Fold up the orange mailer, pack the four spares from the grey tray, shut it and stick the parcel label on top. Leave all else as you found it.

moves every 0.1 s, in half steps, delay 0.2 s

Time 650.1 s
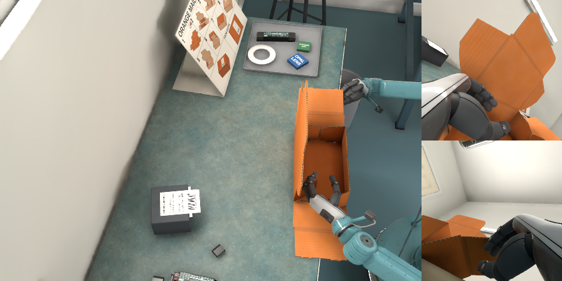C553 R592822519419507442499401490019t515530624i521564625m504564625e692825529 L566812436514509599598516484034t521476624i521427625m506427625e644828351

hold
R484498502506494499500
R470492503512486497500t500497500i500503500m500502500
R471482499516486496500
R477472491516492496500t500497500i500504500m500504500
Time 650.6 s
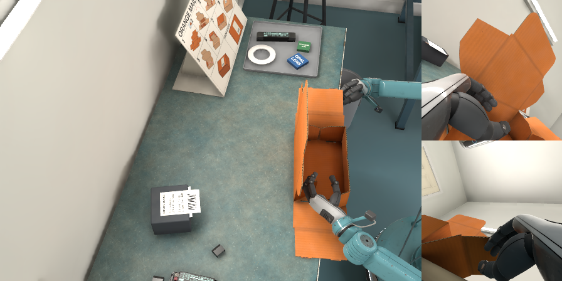C553 R591822518420508440499401488019t515530624i521564625m504564625e691825530 L566812436514509599598516484034t521476624i521427625m506427625e644828351

R479464482514494497500t500496500i500504500m500505500
R477462479514492497500
R474464475511490495500t500494500i500506500m500506500
R473468471509488496500t500497500i500503500m500503500e471488517
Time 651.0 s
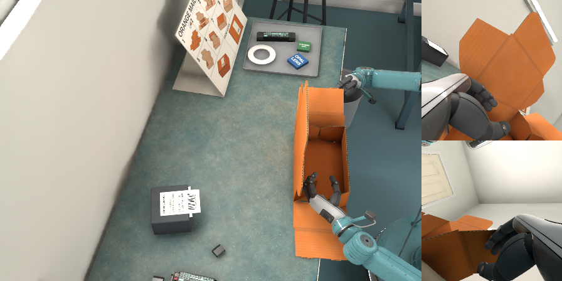C553 R586816516425516436498403478027t515526624i521568625m504568625e686821536 L566812436514509599598516484034t521476624i521427625m506427625e644828351

R472472468509486494500t500493500i500507500m500507500e468490514
R476474467509486494500t500497500i500503500m500504500
R480480474507488494500t500493500i500507500m500509500
R482486477505490497500t500497500i500502500m500505500
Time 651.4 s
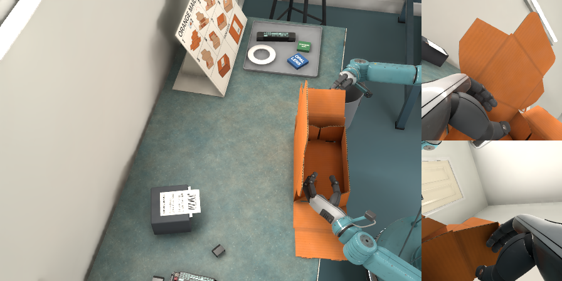C553 R581809510432524431497405470038t515521624i521574625m504574625e680818540 L566812436514509599598516484034t521476624i521427625m506427625e644828351

R482488465505492497500t500495500i500505500m500505500
R481488455507492496500i500505500
R486492466
R492498485i500505501
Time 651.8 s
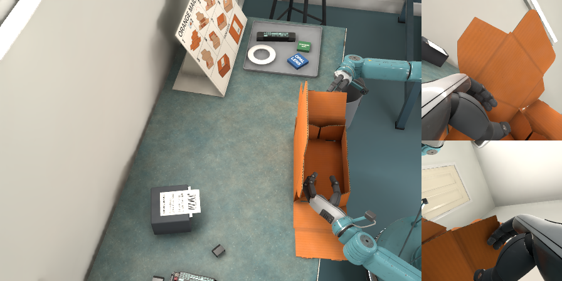C553 R578806504438529427497406465049t515515624i521578625m504580625e675816543 L566812436514509599598516485036t521478624i521427625m506426625e644828351

Rm500499500
Ri501504501
R498504500t500503500i501499500m500498500
R501510520498502500500t500504500m500499500
